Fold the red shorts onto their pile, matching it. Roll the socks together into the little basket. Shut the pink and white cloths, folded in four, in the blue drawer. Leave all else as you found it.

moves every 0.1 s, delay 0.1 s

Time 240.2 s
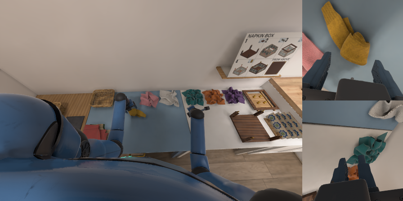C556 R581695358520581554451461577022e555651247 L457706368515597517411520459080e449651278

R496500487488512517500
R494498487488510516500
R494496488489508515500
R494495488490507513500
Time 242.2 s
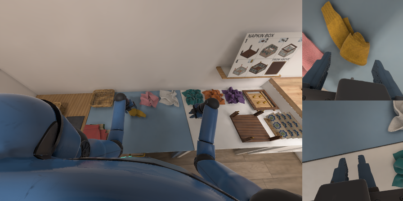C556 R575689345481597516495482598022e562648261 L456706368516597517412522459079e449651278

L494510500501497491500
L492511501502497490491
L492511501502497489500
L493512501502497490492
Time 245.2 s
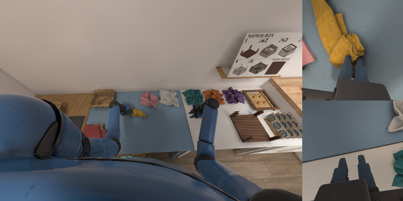C556 R575689345481597516495482598022e562648261 L454724370538590523423544454008e446651281

L501496500497500506500
L502494500496501507500
L502493501496502508500
L503493501496502509500
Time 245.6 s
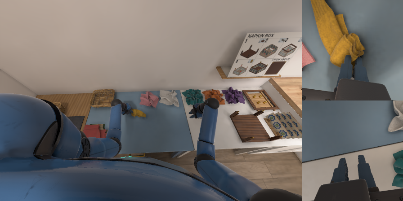C556 R575689345481597516495482598022e562648261 L454722370530594518419535453007e447651281

L503493500496501509500
L504493499496502509500
L505493499497503510500
L505494499497504511500
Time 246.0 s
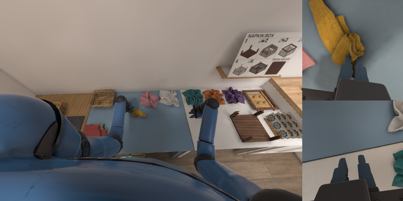C556 R575689345481597516495482598022e562648261 L456718370515598512413519454007e449650284

L506494499496504511500
L507493500497505511500
L508494500497506511500
L508496500497506511500
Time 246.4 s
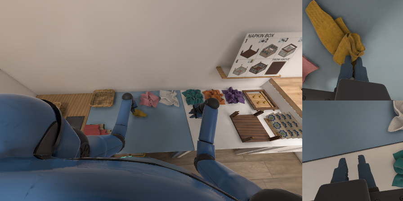C556 R575689345481597516495482598022e562648261 L459716370501600507409504460007e451649286

L508497500497506512500
L508498499498507512500
L508498499498507511500
L507499499498507511500
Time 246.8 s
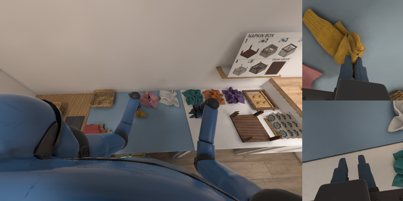C556 R575689345481597516495482598022e562648261 L463715370482598504406484470007e456648290

L508499499499507511500
L509500497499508512500
L509500497499508512500
L509500497499508512500
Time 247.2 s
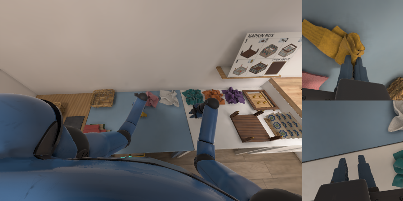C556 R575689345481597516495482598022e562648261 L466715369467594506407469480007e459647291

L509499497499508512500
L509500497499508512500
L509501497500509512500
L509502497500510513500
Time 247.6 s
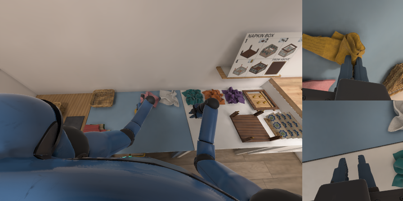C556 R575689345481597516495482598022e562648261 L470715368451587510413452492007e464646292

L509504496501511514500
L510505496501511514500
L509506496501510513500
L507505497502508510500
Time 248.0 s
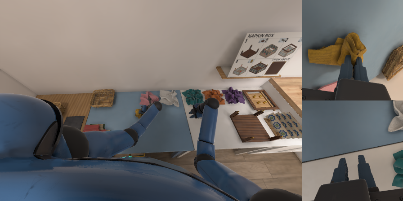C556 R575689345481597516495482598022e562648261 L474717366437575520424435504007e469645292

L505504497502506507500
L503502498500504504500
hold
L500500500500500500500
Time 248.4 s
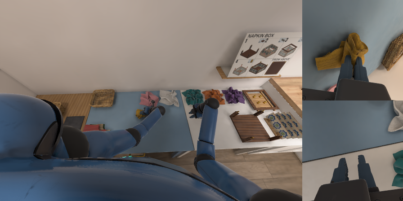C556 R575689345481597516495482598022e562648261 L476718365432568526431428509007e472644292

hold
hold
L501500499500500501500
L503502499500501502500
L505503499500502503500
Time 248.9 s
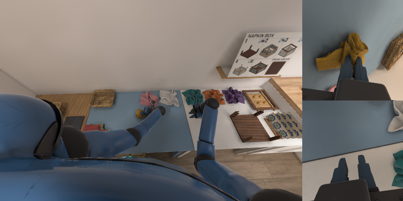C556 R575689345481597516495482598022e562648261 L476719365431568526432427509007e473644292

L505503498501502503500
L505503498501501503500
L505503498500501503500
hold
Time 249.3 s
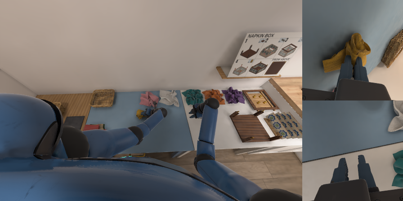C556 R575689345481597516495482598022e562648261 L479720364429564529436424510007e476643294

L501500499500501501513
hold
L500499499
L500498500
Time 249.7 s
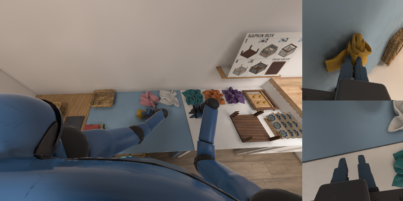C556 R575689345481597516495482598022e562648261 L479720364428563529437423510010e477642295

L500498500
L502496499
L505494497500500500506
L508492496
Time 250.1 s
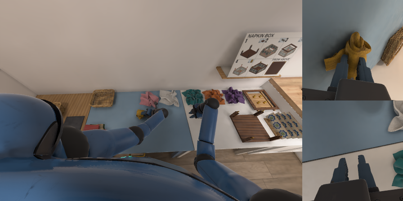C556 R575689345481597516495482598022e562648261 L480719364428563529437423510026e477642294

L510489496500500500504
L511488496
L509488496
L506489498
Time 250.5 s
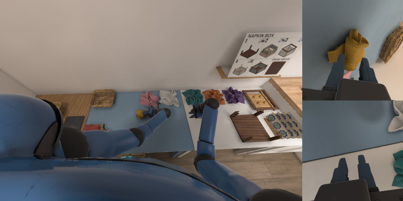C556 R575689345481597516495482598022e562648261 L484714362428563530437423510030e477643292

L502490499500499498509
L498491500499498495500
L495492502498497492507
L493493504498496489500
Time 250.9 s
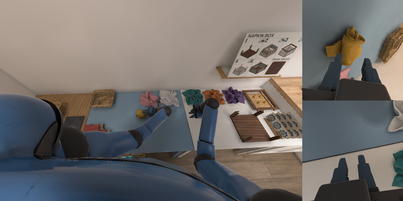C556 R575689345481597516495482598022e562648261 L485710362431567528432427510045e475644290

L492493504498496486506
L492493504498496484500
L491495503497495483508
L492496503497495483500
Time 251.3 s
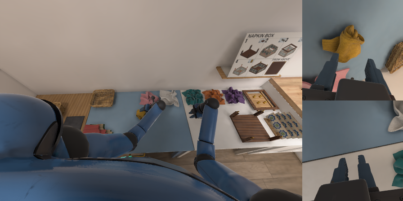C556 R575689345481597516495482598022e562648261 L482707364447582521417444508058e468647287

L492497503498495484504
L492498502499495485500
L493498501499496486505
L493499500498496485500
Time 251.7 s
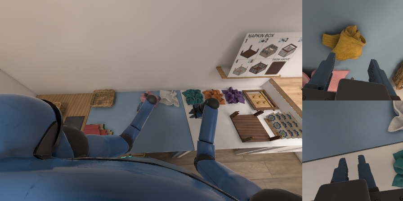C556 R575689345481597516495482598022e562648261 L478706365467593515406466502069e462649285

L493499500499496485505
L493499500499496485500
L493499500499496485506
L493499501499496486500
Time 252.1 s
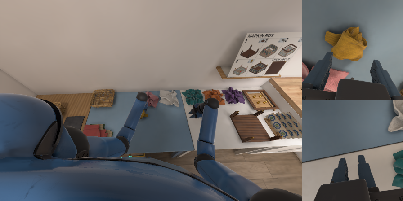C556 R575689345481597516495482598022e562648261 L475706365488599511401489497080e457650283

L494499500499497487505
L495499500499497490500
L497499500500498493500
L498499500500499496500
